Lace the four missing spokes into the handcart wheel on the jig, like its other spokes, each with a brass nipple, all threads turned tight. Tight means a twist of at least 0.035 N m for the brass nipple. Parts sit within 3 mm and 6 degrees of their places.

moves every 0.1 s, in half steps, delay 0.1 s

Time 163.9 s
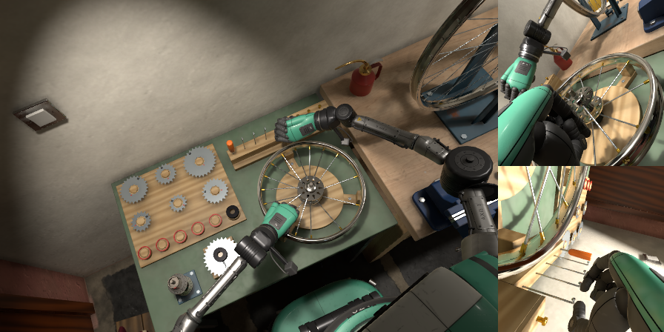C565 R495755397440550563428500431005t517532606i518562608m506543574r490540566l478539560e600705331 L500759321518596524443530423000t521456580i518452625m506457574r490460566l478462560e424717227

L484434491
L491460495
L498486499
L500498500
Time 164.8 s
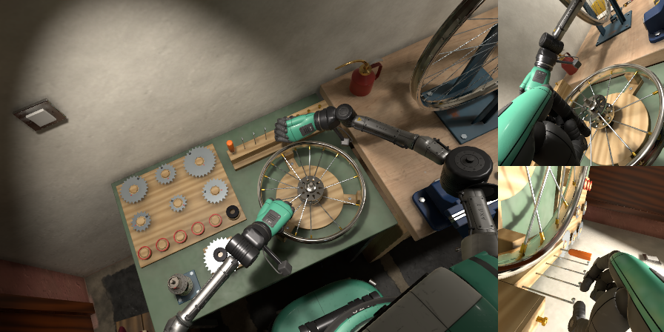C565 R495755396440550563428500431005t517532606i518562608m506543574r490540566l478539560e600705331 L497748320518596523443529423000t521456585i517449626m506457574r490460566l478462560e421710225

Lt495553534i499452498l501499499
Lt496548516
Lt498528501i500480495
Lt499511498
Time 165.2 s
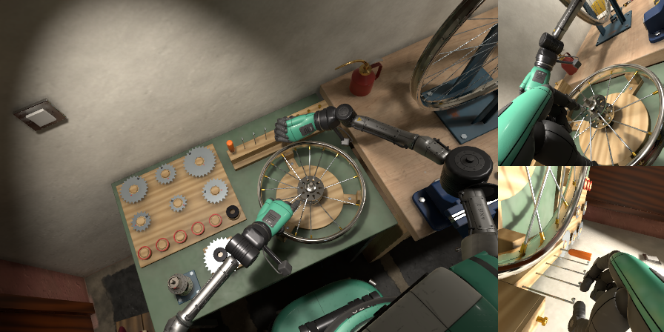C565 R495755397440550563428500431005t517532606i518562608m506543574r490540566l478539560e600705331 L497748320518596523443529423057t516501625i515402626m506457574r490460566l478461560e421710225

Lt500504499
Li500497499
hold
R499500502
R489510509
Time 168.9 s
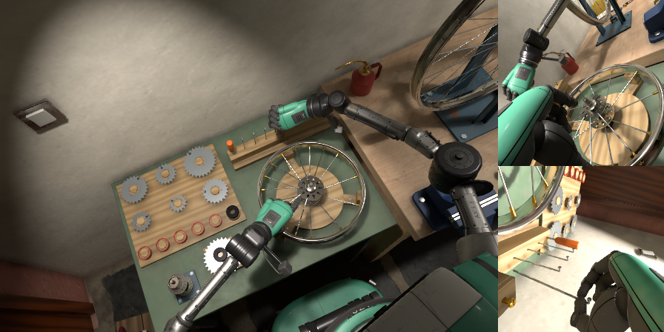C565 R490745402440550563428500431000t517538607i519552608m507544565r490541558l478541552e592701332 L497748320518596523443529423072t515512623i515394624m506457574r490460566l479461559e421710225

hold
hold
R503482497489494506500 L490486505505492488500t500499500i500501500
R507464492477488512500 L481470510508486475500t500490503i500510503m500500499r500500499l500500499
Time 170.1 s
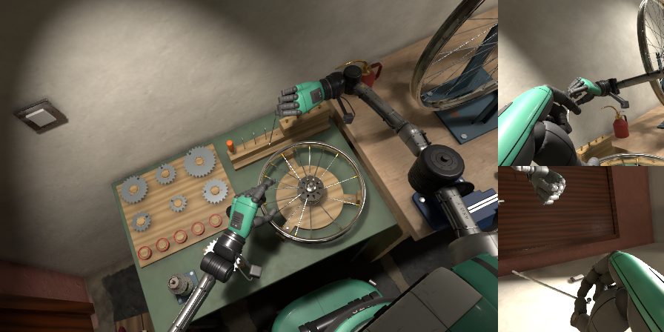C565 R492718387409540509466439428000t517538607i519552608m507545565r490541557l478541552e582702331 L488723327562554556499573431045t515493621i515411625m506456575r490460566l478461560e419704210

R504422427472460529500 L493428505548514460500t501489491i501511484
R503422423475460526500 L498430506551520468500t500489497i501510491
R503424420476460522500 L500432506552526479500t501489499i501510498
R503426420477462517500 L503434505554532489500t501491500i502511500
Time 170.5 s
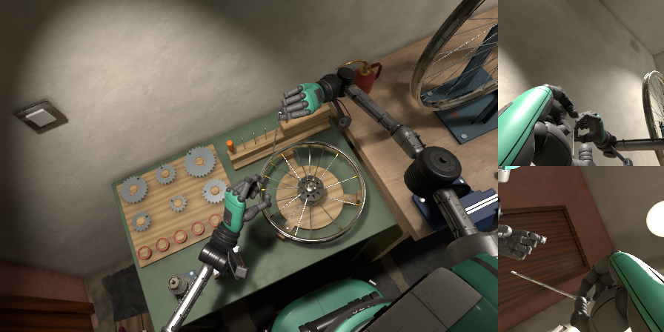C565 R493698369405515472505419441000t517538607i519552608m507545565r490541557l478541552e580703331 L487704328580507560520590462021t517477607i516426608m506456575r490460566l478461560e420707216

R501426419480462514500 L506434502554534499500i502511500
R502428418482460511500 L507438501553534509500i500505500
R501430416484460510500e502494501 L507438501551534517500t500497499i500502499
R499434418485462505500 L507438501547536525500t500498497i501508496m500500498r500500498l501500498e516468582
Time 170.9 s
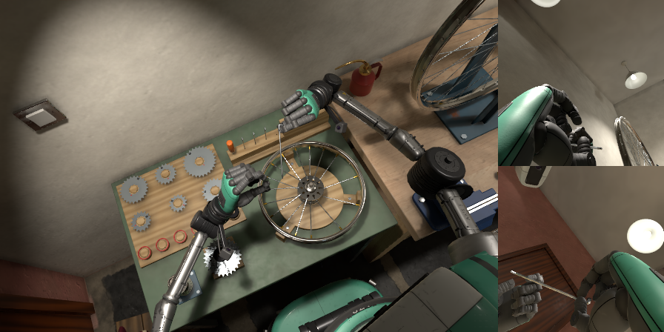C565 R494683352415502448525414456000t517538607i519552608m507545565r490541557l478541552e583704331 L488691328591490539514599492009t518470607i518437608m506456575r490460566l478461560e422710232

R499448433489470504500 L508436499543534529500t500503500i500502500m499500500r500500499l501500500e519454582
R499462455492480503500 L511438499541532532500t500500501i500500501
R501480477496490502500 L511452499531524529500t501493498i501505498m500500499r500500499l500500499
R501494493 L508466499520516520500t500499500i500499500m501500500r500500501l500500501
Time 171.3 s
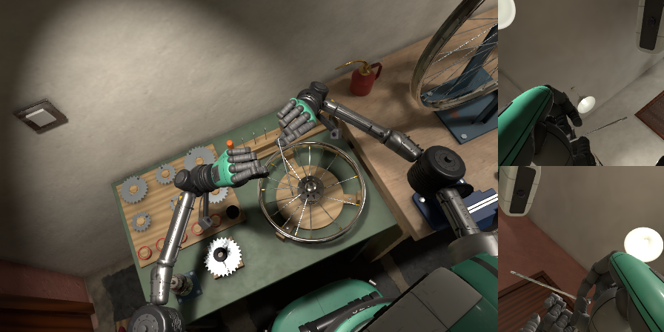C565 R494671337429494430536411471000t517538607i519552608m507545565r490541557l478541552e582703331 L490677327599504510493596527007t518470606i518439607m506457574r490460565l479461559e427702249

L501482498509508511500t500500501
Li499496502m500500501l500500501
Lt500501501
hold
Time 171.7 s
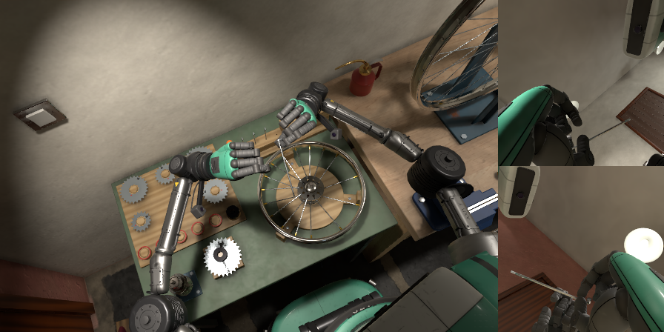C565 R494671336429493430537412471000t517538607i519552608m507545565r490541557l478541552e582703331 L491674327599511506488593533005t518468607i518439607m507457574r490460566l479461560e429697255

hold
hold
L520500501503500500500
L534502503507500501500
L536502502507502501500
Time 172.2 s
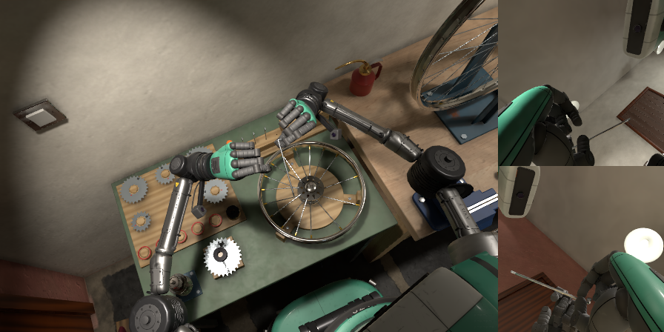C565 R494671336429493430537412471000t517538607i519552608m507545565r490541557l478541552e582703331 L492674327599511506488593534006t518468607i518439608m506457574r490460566l479461560e429698255

L530502502504500501500
L523502501
L516502500
L508500499
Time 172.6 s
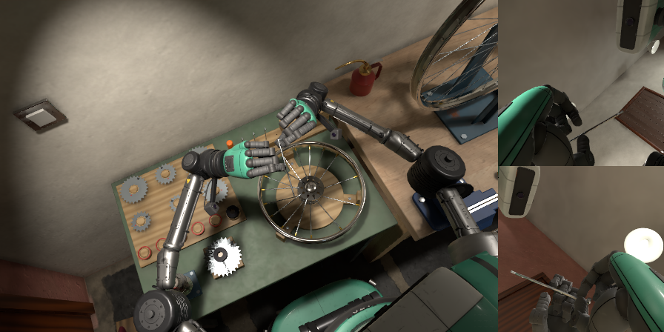C565 R494671337429493430537412471000t517538607i519552608m507545565r490541557l478541552e582703331 L499675327599511506487592537006t518468607i518439608m506457574r490460566l479461560e430698257

hold
hold
Lt500497500i500503500
Lt500495500i501505500
hold
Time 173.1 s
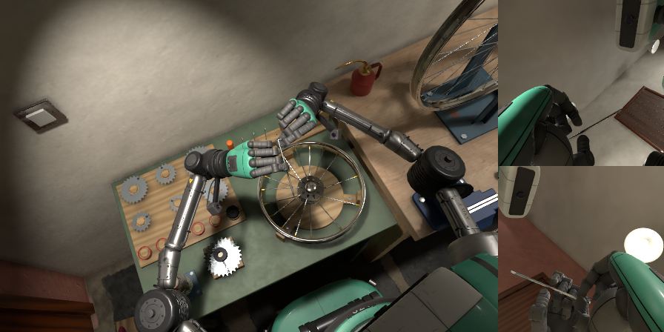C565 R494671336429493430537412471000t517538607i519552608m507545565r490541557l478541552e582703331 L500675327599511506487592537005t518468607i518439608m506457574r490460566l479461560e431698257

Li501505500
Li500505500
Lt500499500i500505500
Lt500498500i500504500
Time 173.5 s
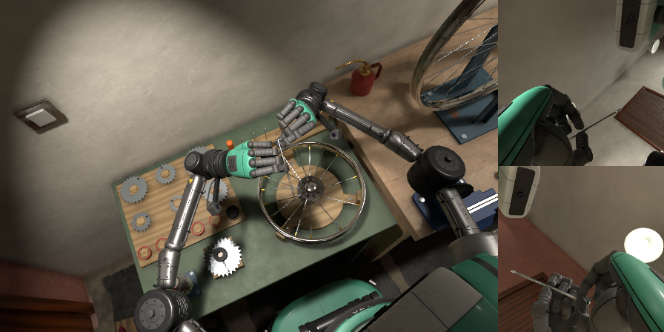C565 R494671336429493430537412471000t517538607i519552608m507545565r490541557l478541552e582703331 L500675327599511506487592537000t518463607i519445608m506457574r490460566l479461560e431698257

Lt500497500
Lt500496500
Lt500495499
Lt500498498i501503498r500500499l500500499
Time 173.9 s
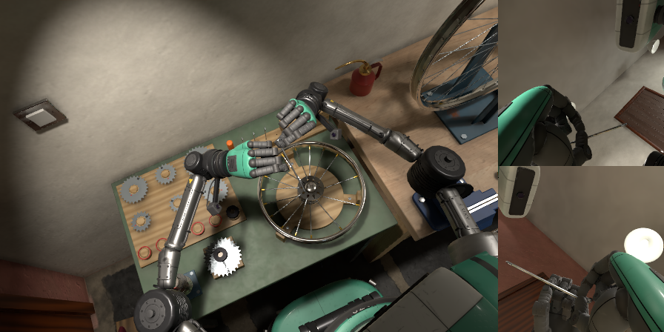C565 R494671336429493430537412471000t517539606i519552608m507545565r490541557l478541552e582703331 L500675327599511506487592537000t518461607i519448608m506457574r490460566l479461560e431698257

Lt500496497i501505497m500500497r500500497l500500497
Ll501500497
Lm500500497r500500497
Lt500498499i500502499m500500497r500500497l501499498
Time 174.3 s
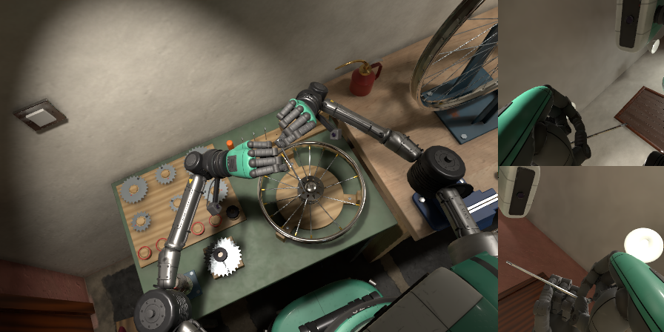C565 R494671336429493430537412471000t517539606i519552608m507545565r490541557l478541552e582703331 L500675327599511506487592537000t517460606i519449608m506457571r490460563l479461557e431698257

Ll500500498
L498500499504494498500t500500499i500500499m500500499r500500499l500500499
L498502499510486495500t500501500i500497500m500500502r500500502l500500502
L496502499511482494500t500506500i499491500r500500504l500500502
L494502498511480494500t500502500i499495500m500500502r500499503
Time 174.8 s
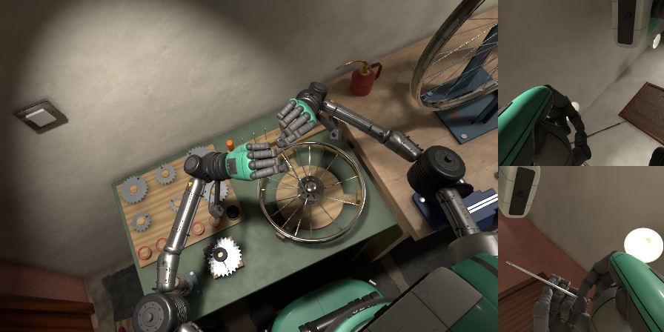C565 R494671337429493430537412471000t517539606i519552608m507545565r490541557l478541552e582703331 L500676328599508513487590541000t517461606i519447608m507457570r490460563l479460556e430699256

L497502497510480495500t500506500i499492500m500500502r500500502l500500502
L497502497510484495500m500500502r500500502
L497500500505490497500m500500502
L499500502501496498500m500500502l500500501
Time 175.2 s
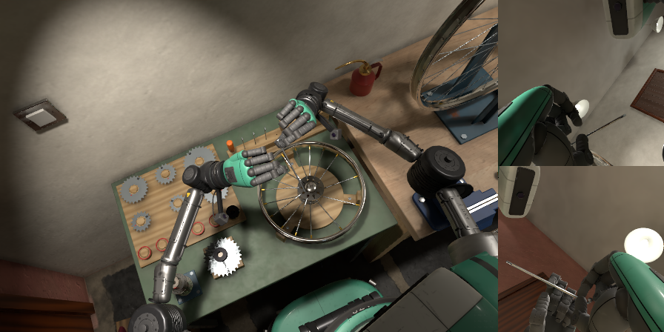C565 R494671336429493430537412471000t517539606i519552608m507545565r490541557l478541552e582703331 L499676328596503526485588545005t517467606i518438608m507457573r490460566l479460559e427702251

hold
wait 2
L508500499499500502500
L516500503499498504500
L520500504498498506500
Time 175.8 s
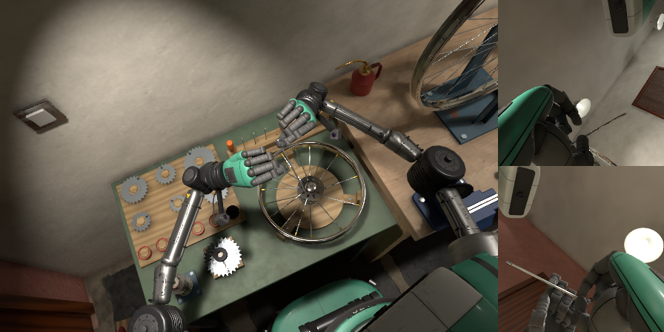C565 R494671336429493430537412471000t517539606i519552608m507545565r490541557l478541552e582703331 L499676328596503527484588545006t517468606i518437608m507457574r490460566l478460559e427702250

L520500504
L511502502499498502500
hold
hold
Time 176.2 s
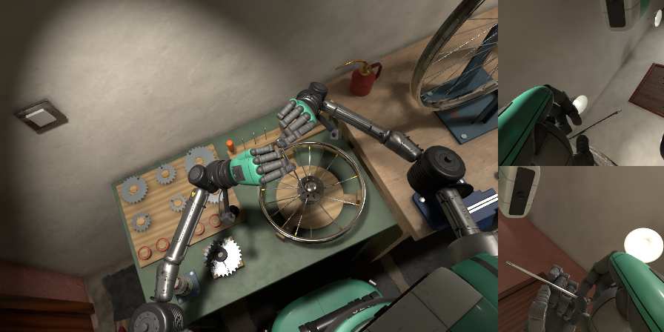C565 R494671336429493430537412471000t517539606i519552608m507545565r490541557l478541552e582703331 L503676329596506528481588543006t517468606i518437608m507457574r490460566l478460559e427701251

L500498500
hold
hold
Lt500498500i500502500
Lt500495500i500504500
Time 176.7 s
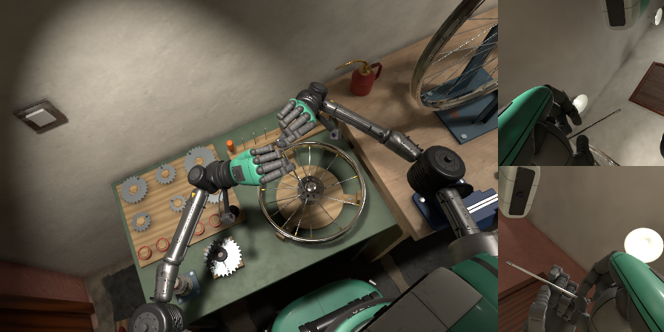C565 R494671336429493430537412471000t517539606i519552608m507545565r490541557l478541552e582703331 L503676329596506529481588543006t517468606i518437608m507457574r490460566l478460559e427701251

Li500504500
Li500504500
Li500504500
Li500504500
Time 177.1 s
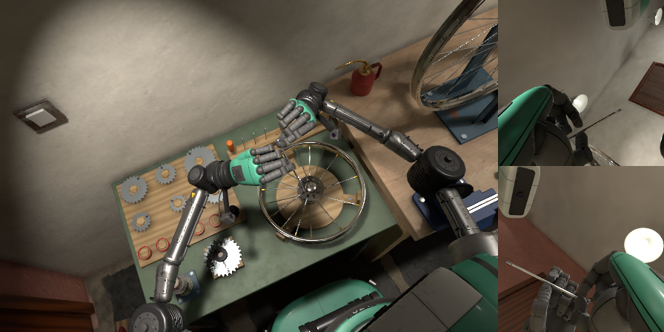C565 R494671336429493430537412471000t517539606i519552608m507545565r490541557l478541552e582703331 L503676329596506529481588543000t517463606i518441608m507457574r490460566l478460559e427701251

Lt500499500i500504500
Lt500498500i500504500
Lt500497500
Lt500496500
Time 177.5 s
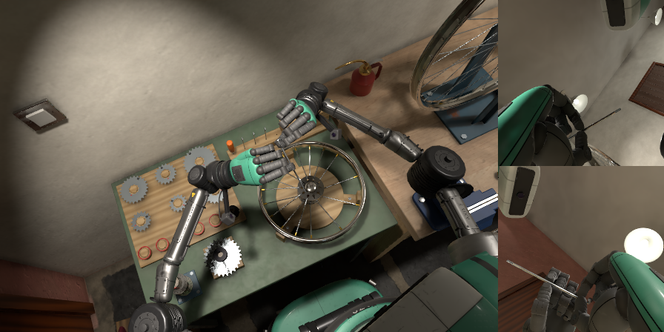C565 R494671336429493430537412471000t517539606i519552608m507545565r490541557l478541552e582703331 L503676329596506529481588543000t517462606i519446608m507457574r490460566l478460559e427701251

Lt500500499i500502498
Lt501498498i501504497m500500498r500500497l501500498
Lm500500497
Lm500500497r500500497l501500497
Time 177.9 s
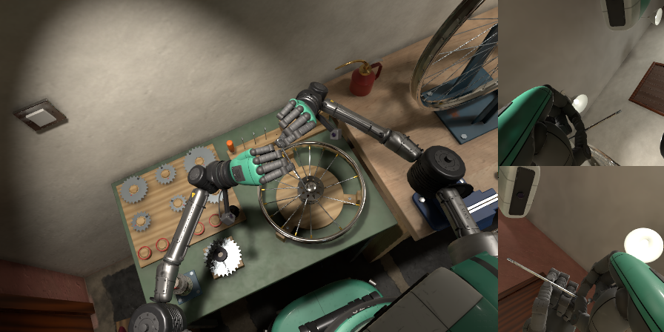C565 R494671336429493430537412471000t517539606i519552608m507545565r490541557l478541552e582703331 L503676329596506529481588543000t517461606i519447608m507457574r490460566l478460559e427701251

Lm500500497r500500497
Lm500500497l500500498
Lm500500497r500500497l500500498
Rt501503498i501497498 Lm500500497r500500497l500500498
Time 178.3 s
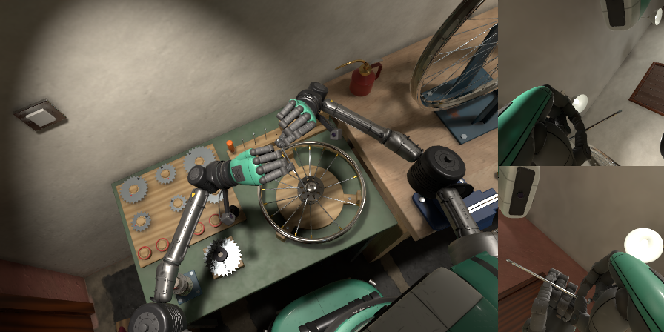C565 R494671336429493430537412471000t517539606i519552608m507545565r490541557l478541552e582703331 L503676329596506529481588543000t518461606i519448608m507457569r491460562l479460556e427701251

Rt500501499i500499499
Rt500499500i500501500 Lm500500497r499499498l500499498
Rt500498500
Rt500498500i500502500
Rt500494500i499508500m500500502r500500502l500499502 Lm500499499r500499499l500499499
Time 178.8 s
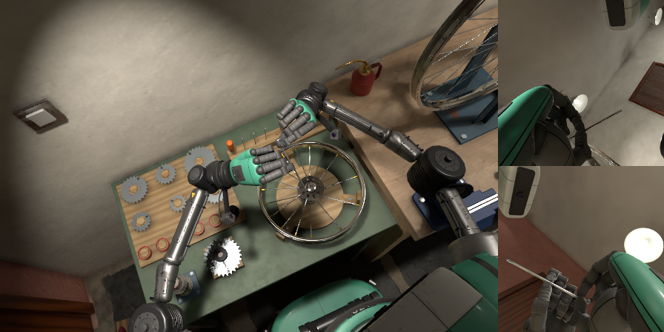C565 R494671336429493430537412471000t518537606i519553608m507545564r490541557l478541552e582703331 L503676329596506529481588543000t518461606i519448608m507456565r490459558l479459553e427701251

Rt500489502i498513500m500500506r500498503
Rt500491500m500499507r500499506l500499505
Rt500496500m499500506
Rm499500504r500500504
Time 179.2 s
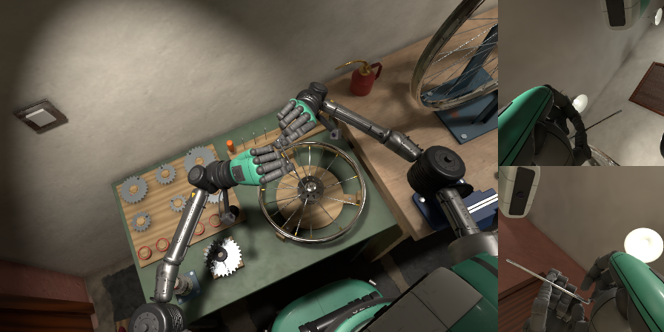C565 R494671336429493430537412471012t517528607i517565608m507544571r491540562l478540556e582703331 L503676329596506529481588543000t518461606i519448608m507456565r490458558l478459552e427701251

Rl500500502
Rr500500502
R503500500m500500501l501499502
R509500508
R517500517
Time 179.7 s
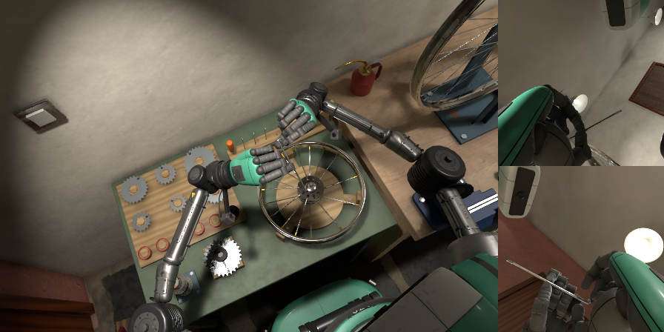C565 R495671337429493430537412471012t517528607i517566608m506544574r491540565l479539559e583703331 L503676329596506529481588543000t518461606i519448608m507456565r490458558l478459552e427701251

R528502526
R532502530499502502500
R522504530493512499500
R509504526484522497500
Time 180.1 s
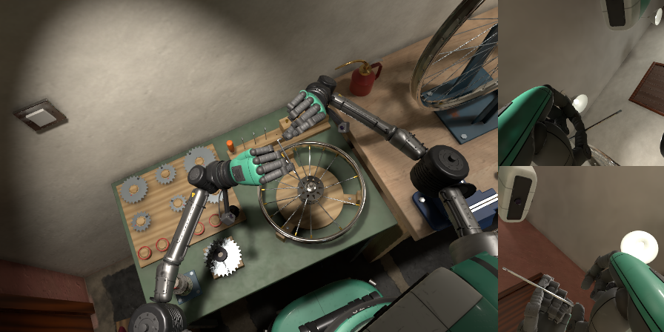C565 R500671343428492431537411471012t517528607i517566608m506544574r491540566l479539559e584703331 L503676329596506529481588543000t518461606i519448608m507456565r490458558l478459552e427701251

R502508531475536495500
R500512537468546491500
R500518540468550485500
R500522543469552481500
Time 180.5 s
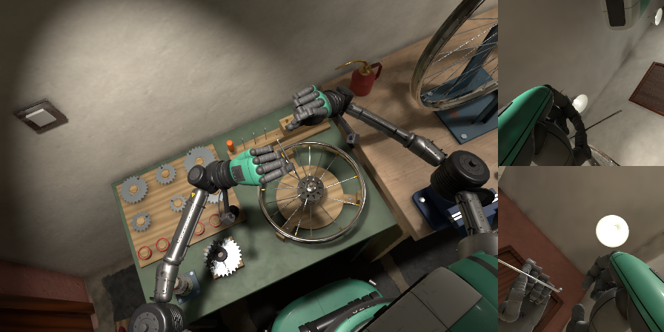C565 R500673350413486452526406479012t517528607i517566608m506544574r491540566l479539559e597709330 L503676329596506529481588543000t518461606i519448608m507456565r490458558l478459552e427701251

R499528544471550475500
R498532546474548472500
R498538546476548466500
R496544547477546462500
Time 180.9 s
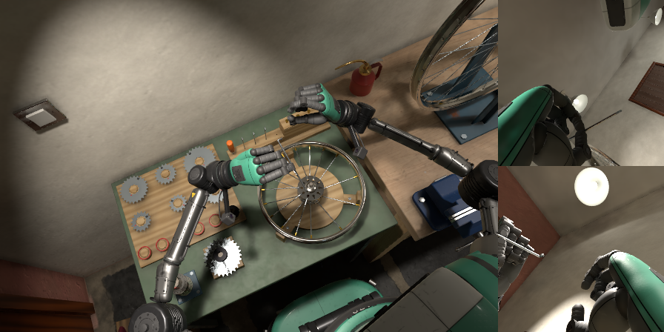C565 R499680362400500494501400496012t517528607i517566608m506544574r491540566l479539559e614713325 L503676329596506529481588543000t518461606i519448608m507456565r490458558l478459552e427701251

R497550550477542459500
R495556551477540456500
R496562554477538456500
R496568554474536457500
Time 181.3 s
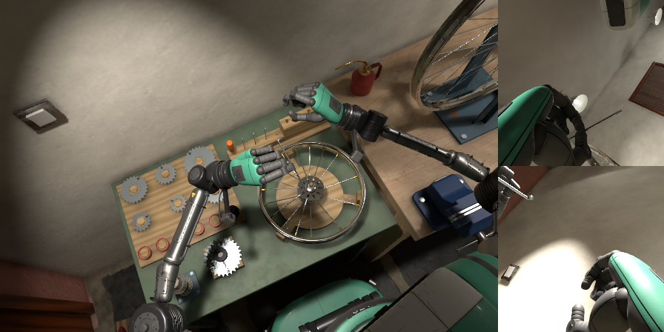C565 R498691372406528519475404515012t517528607i517566608m506544574r491540566l479539559e622713322 L503676329596506529481588543000t518461606i519448608m507456565r490458558l478459552e427701251

R496574554471536457500
R496580554468536457500i500499499
R496586554467536459500t500501500
R497586553466536460500i500499500
